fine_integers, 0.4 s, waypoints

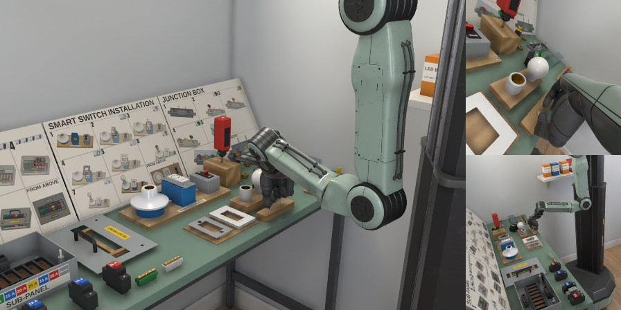R 287 -306 838, 0 0 -100, -29 -96 0, 6, tips 22 38 128, 24 74 130, 8 53 89, -13 49 80. Base. Camera 172 1089 1518, 16 -92 -35, -98 -17 2
28746,-30597,83789,31057,-4556,39,640,2230,3811,12818,2397,7446,13022,782,5277,8927,-1332,4867,7969,0,0,0

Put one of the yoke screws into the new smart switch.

28751,-30609,81777,31060,-4541,20,655,2233,3794,12822,2393,7424,13024,776,5275,8935,-1330,4867,7981,-6,0,1
